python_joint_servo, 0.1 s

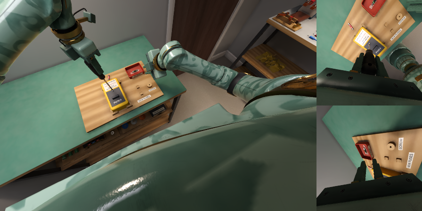R joints 35 39 -42 125 56 -91 -9, 494 -141 123, 60 28 -74, -78 4 -62, 20. L joints 87 17 -71 89 129 -134 -124, 499 61 220, -1 0 -100, -88 -47 0, 32. Torso joints 324. Camera 125 -26 537, 37 -18 -91, -44 -90 0
right.servo_j([0.619, 0.677, -0.742, 2.186, 0.977, -1.588, -0.164])
right.gripper.move(0.020)
left.servo_j([1.515, 0.301, -1.233, 1.546, 2.256, -2.347, -2.156])
left.gripper.move(0.032)
torso.move(0.324)

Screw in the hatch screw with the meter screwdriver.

left.servo_j([1.587, 0.327, -1.333, 1.559, 2.243, -2.210, -1.749])
left.gripper.move(0.023)
